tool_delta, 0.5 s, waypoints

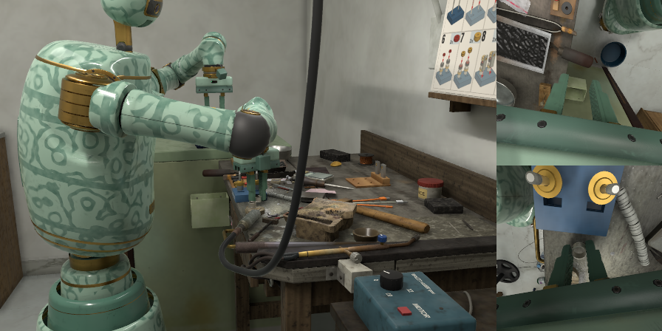R 15 353 1218, 0 100 1, 88 -1 47, 20. L -108 180 1527, -1 100 0, -99 -1 -13, 32. Base. Camera 376, -1 22 98, 100 2 0

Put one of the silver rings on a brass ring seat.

R527515420500500500492 L500500500 B500500501
